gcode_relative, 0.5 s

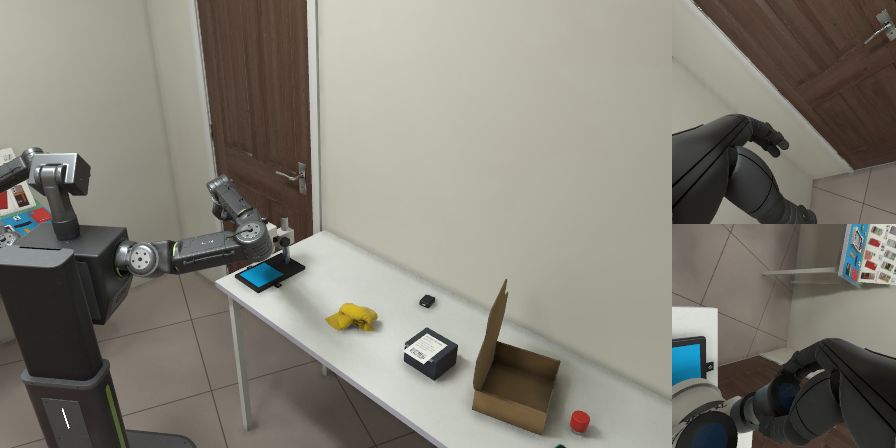R 478 -331 284, 56 -44 -70, 26 90 -35, 33, tips 13 15 104, 20 60 105, 5 61 105, -9 36 47, -18 35 43. L 502 232 383, 33 -7 -94, -93 16 -34, 64, tips 12 -1 105, 20 -78 105, 5 -78 106, -8 -33 55, -18 -33 49. Base. Camera -1155 -903 1156, 88 11 -47, 12 -99 0

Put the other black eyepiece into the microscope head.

T1 G91 G1 X6.8 Y-6.2 Z-8.1 A0.0 B0.0 C0.0 S18.1
T2 G91 G1 X0.0 Y0.0 Z0.0 A0.0 B0.0 C0.0 S64.5
